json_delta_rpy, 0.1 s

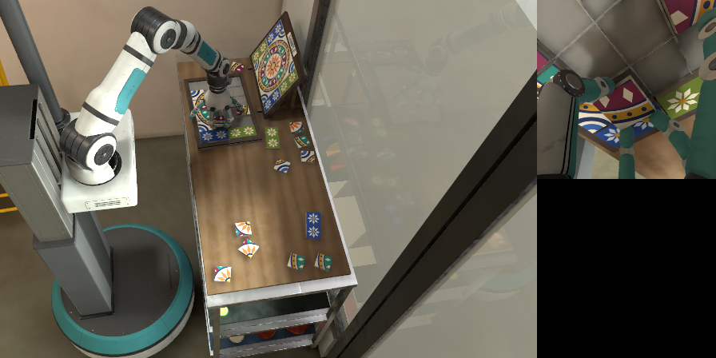R 464 336 57, 1 -14 -99, 6 -99 14, 54, tips 0 -34 147, 99 -32 139, 21 29 146, -20 29 146, -99 -32 139. Base. Camera 300 -886 1539, 17 52 -83, 98 -18 9

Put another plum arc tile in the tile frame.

{"arm": {"position": {"x": 0.4, "y": 0.1, "z": -4.1}, "grip": 0.25, "middle": {"middle_x": 0.4, "middle_y": 1.5, "middle_z": 1.0}, "ring": {"ring_x": -0.7, "ring_y": 1.6, "ring_z": 1.0}}}
